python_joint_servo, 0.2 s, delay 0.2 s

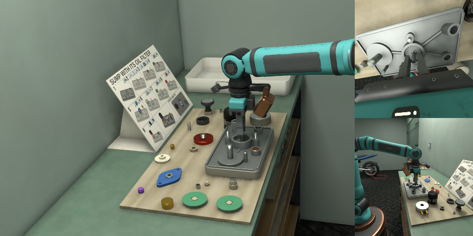R joints 26 -2 103 1 80 159, 574 -249 98, 1 1 -100, -10 -100 -1, 18. Camera 385 1150 788, 25 -88 -41, -97 -23 -10
arm.servo_j([0.457, -0.042, 1.791, 0.011, 1.389, 2.781])
arm.gripper.move(0.018)

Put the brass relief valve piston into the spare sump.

arm.servo_j([0.436, -0.007, 1.694, 0.003, 1.450, 2.742])
